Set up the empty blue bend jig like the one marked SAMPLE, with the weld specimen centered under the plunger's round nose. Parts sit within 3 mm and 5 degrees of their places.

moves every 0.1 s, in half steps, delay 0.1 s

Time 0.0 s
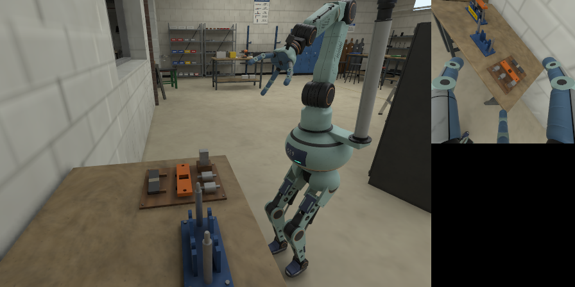C524 R544535455439558447435501576142t500418647i571541647m429541647e642475547

hold
B501501500
B504504500
B507509500
B511514500
B515517500
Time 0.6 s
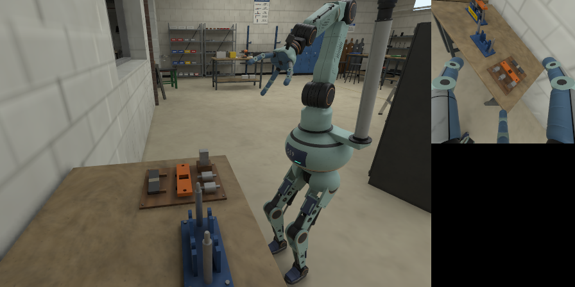C524 R543535452439558447435501576142t500418647i571541647m429541647e641475543

B518521500
B520524500
B523528500
B526531500
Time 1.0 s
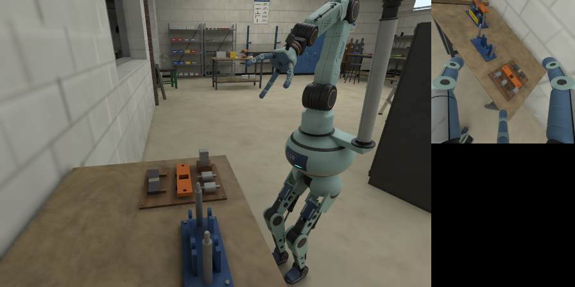C524 R539535440439558447435501576142t500418647i571541647m429541647e637475529

B528533500
B529535500
B530536500
B531536500
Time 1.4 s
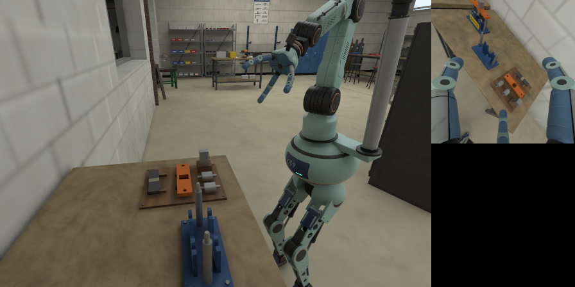C524 R534535421439558447435501576142t500418647i571541647m429541647e632475510

B532537500
B531537499
B530536499
B529535500
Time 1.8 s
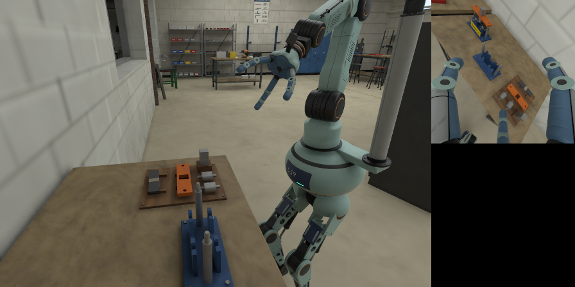C524 R528535400439558447435501576142t500418647i571541647m429541647e626475490

B528533500
B526531500
B523528500
B521525500
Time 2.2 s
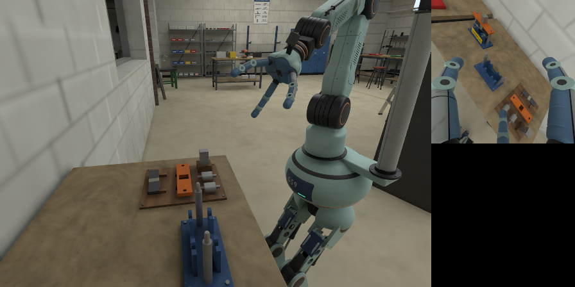C524 R523536382439559447435501576142t500418647i571541647m429541647e622475472

B518521500
B515518500
B511514500
B508510500
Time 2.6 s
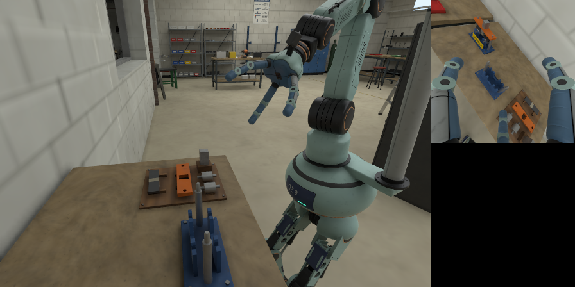C524 R520535370439559447435501576142t500418647i571541647m429541647e619475462

B504505500
hold
hold
hold
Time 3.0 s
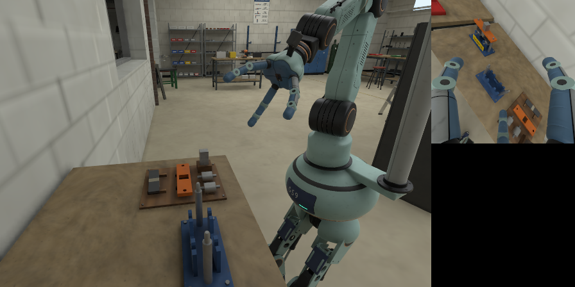C524 R520535368439558447435501576142t500418647i571541647m429541647e618475460

hold
hold
hold
hold
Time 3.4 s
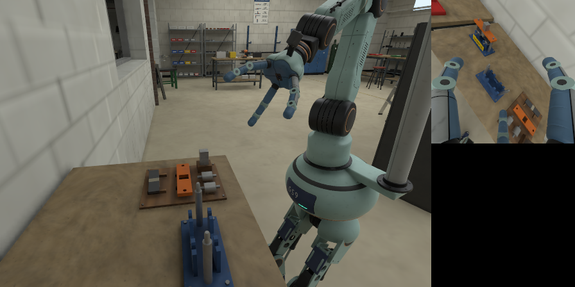C524 R520535368439558447435501576142t500418647i571541647m429541647e618475460

R500502500
R500512500e500510500
R501524501e500522500
R504534501e499534501
R503540500500500500500e497538500
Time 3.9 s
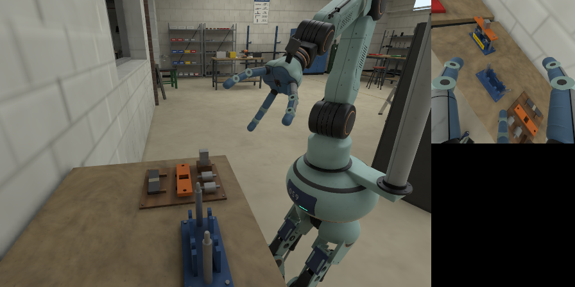C524 R520541369439559447435501576142t500418647i571541647m429541647e618479460

R499550499e497540497
R497544500e499542499
R500540500e500540500
R500536500e500538500
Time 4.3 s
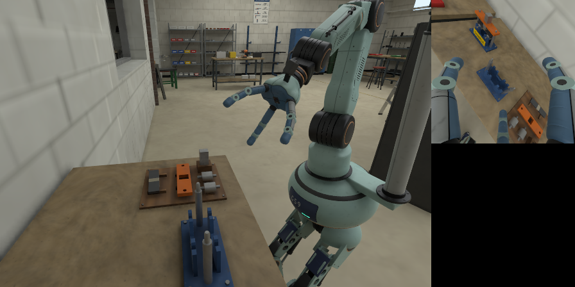C524 R520551368439559447435501576142t500418647i571541647m429541647e618488460

R500536500e500538500
R500540500e500538500
R499540499e499538499
R497540500e499538499
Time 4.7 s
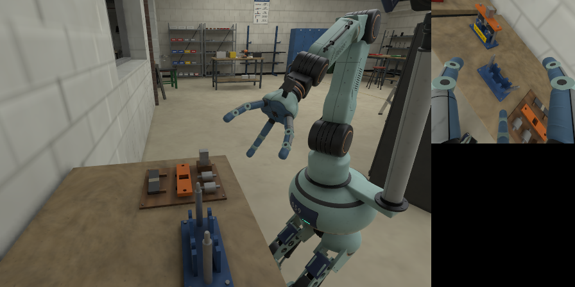C524 R520561368439559447435501576142t500418647i571541647m429541647e617496460

R499540501e499538501
R500540500e499538501
R500540500e497538503
R499540499e497540503
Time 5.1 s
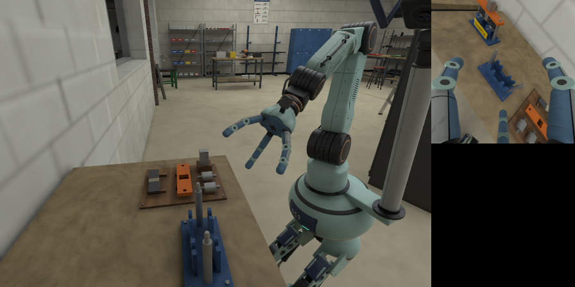C524 R520569368439559447435501576142t500418647i571541647m429541647e617505460

R499540499e497542503
R500540500e497544506
R500540500e497546506
R500532500e497546508
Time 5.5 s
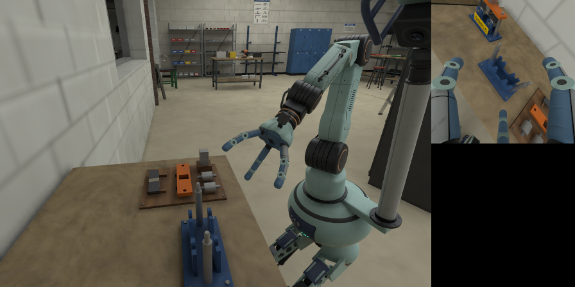C524 R520578368439559447435501576142t500418647i571541647m429541647e616514461

R500522500e500540511
R501510501
hold
hold
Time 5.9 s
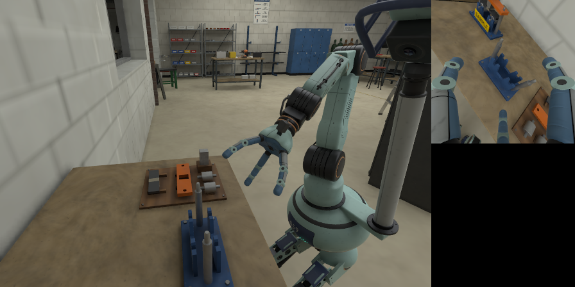C524 R520580368439559447435501576142t500418647i571541647m429541647e616520462

hold
hold
R493504513508498497500t500502500i498499500m502499500
R483506528518496493500t500512500i490494500m510494500
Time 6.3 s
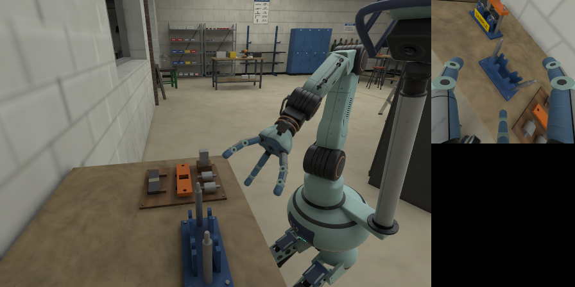C524 R519581370440561448435500576142t500419647i570541647m430541647e617519461

R473510544528494486500i490494500m510494500
R466514557538490482500t500510499i491495499m509495499
R462516566544486479500t500507499i491495499m509495499
R457516573548486477500t500506500i490495500m510495500
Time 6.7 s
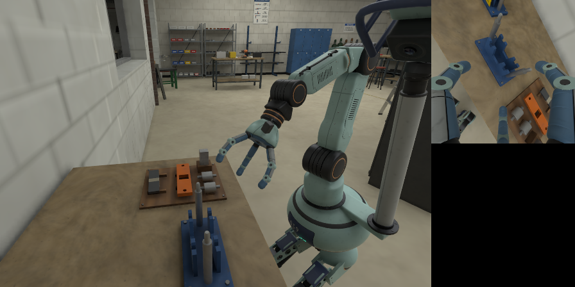C524 R513584382452579462428489569118t500432646i558533647m442533647e617517449

R456518575551488477500t500506500i491495500m509495500
R456520575551488477500t500506500i495497500m505497500
R456520578552488476500t500507500i497498500m503498500
R455520579552488476500t500499500i495497500m505497500
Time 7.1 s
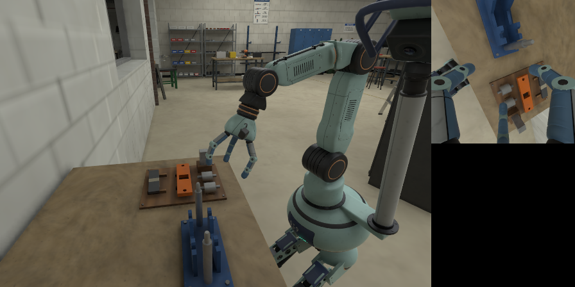C524 R504588399470595491419480555101t500440646i550529646m450529646e603515437

R453522578552488476500t500511501i480488498m520488498
R455526576554486477500t500503500i499500500m500499500
R456542572552488479500i504502500m496502500
R460558565548490480500
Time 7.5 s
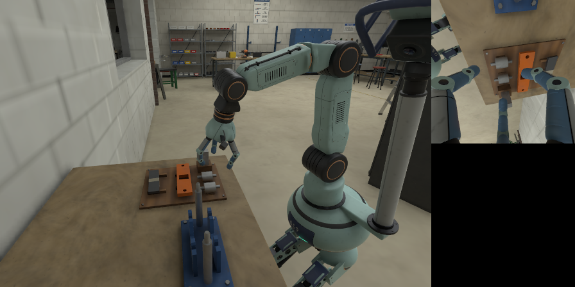C524 R495594417487596525410478538088t500445647i543525647m456525647e584517429

R472574548534492486500i505503500m495503500
R483578528521494493500
R493562513
R497540503
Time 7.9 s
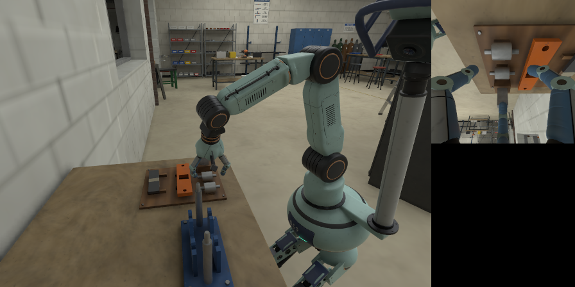C524 R491609424493591541407479530096t500444647i548528647m452528647e572520425

R500520500
hold
hold
hold
R501512499501500499500
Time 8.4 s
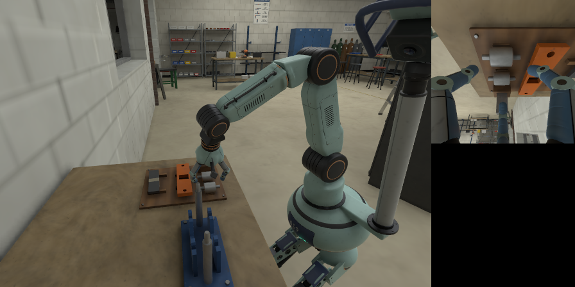C524 R491612424492591541407479530096t500444647i548528647m452528647e571520425

R504526499
R503534500501500499500
R501534501
R500530500
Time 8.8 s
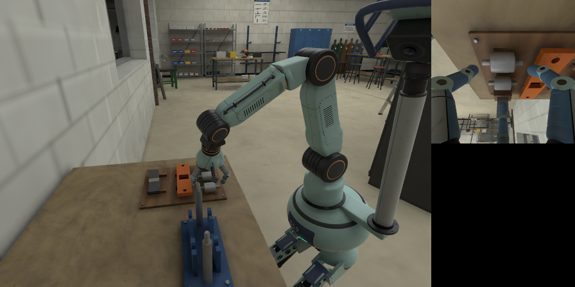C524 R492618424493590542407479530096t500444647i548528647m451528647e569521424

R501522499
R501512499
R500504500
hold
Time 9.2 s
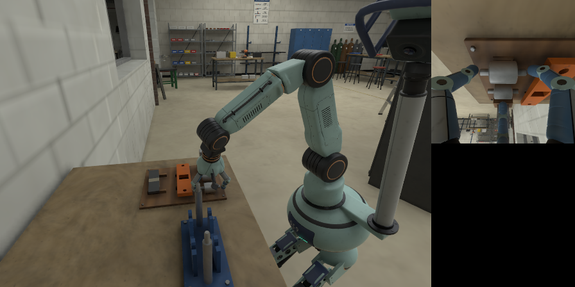C524 R492622424493590542407479530096t500444647i548528647m451528647e567522423

Rt500507500i495497500m505497500
Rt500513500i490494500m511494500
Ri490494500
Rt500499500i501500500m511494500
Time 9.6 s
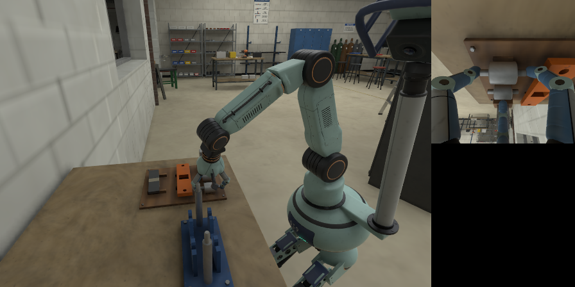C524 R492622424493591542407479529082t500450647i544526647m461523647e567522423

Rt500500499i499499500m503499500
Rt500505499i493495499m504498499
Rt500512499i486491498m509495498
Rt500515498i483489497m513493496
